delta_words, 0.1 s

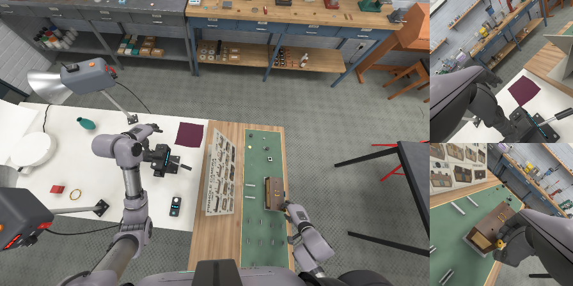R 366 826 -62, 2 100 -1, -4 1 100, 23, tips 15 28 124, 22 66 125, 5 66 125, -11 40 66, -27 38 59. L -285 620 251, 0 100 0, -29 0 -96, 96, tips 15 12 123, 26 -105 124, 5 -106 125, -16 -106 122, -40 -102 103. Base. Head -3 69. Camera 939, 0 93 36, 100 0 0

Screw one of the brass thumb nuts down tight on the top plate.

R right 1 up 1 away 1 ccw 20 tipleft 1t500500500i500499500m500500500r500500499l500500500 L right 0 tipaway 0 B500500500
